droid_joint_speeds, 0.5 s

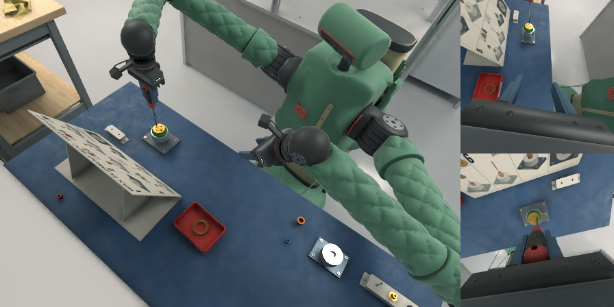R joints -46 119 70 114 116 -99 -138, 632 -342 229, 0 0 -100, 15 -99 0, 32. L joints 105 49 -72 125 -58 66 -8, 547 30 271, 1 -66 -75, -100 -1 0, 58. Torso joints 454. Base. Camera 936 283 900, -43 -36 -82, -73 68 8

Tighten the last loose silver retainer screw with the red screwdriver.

[0.06, 0.01, -0.09, 0.01, 0.01, 0.04, -0.02, 1.00, 0.00, 0.00, 0.00, 0.00, 0.00, 0.00, 0.00, 0.47, -0.002, 0.000, 0.000, 0.000]
